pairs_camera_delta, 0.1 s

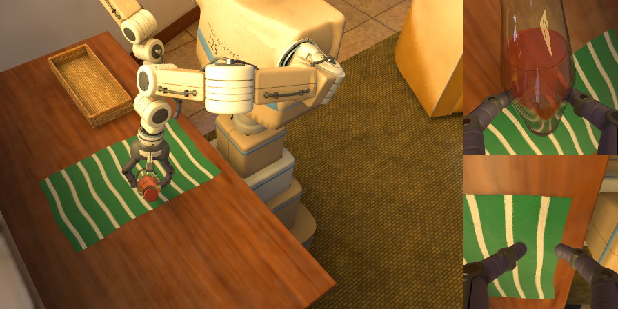R -200 -114 1368, 14 77 62, 83 -44 35, 31, tips 0 -24 146, 0 24 146. L -216 73 1121, -17 75 64, -97 -2 -23, 54, tips 0 35 146, 0 -35 146. Base. Camera 1059, 0 -62 -78

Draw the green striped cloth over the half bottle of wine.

R: position x=+0 y=+0 z=+0 grip=+1 thumb thumb_x=+0 thumb_y=+0 thumb_z=-1 index index_x=+0 index_y=+0 index_z=+0 | L: position x=-13 y=-22 z=+25 rotation rx=+9.0 ry=-3.3 rz=-1.8 grip=-15 thumb thumb_x=+0 thumb_y=-23 thumb_z=-6 index index_x=+0 index_y=+34 index_z=-11
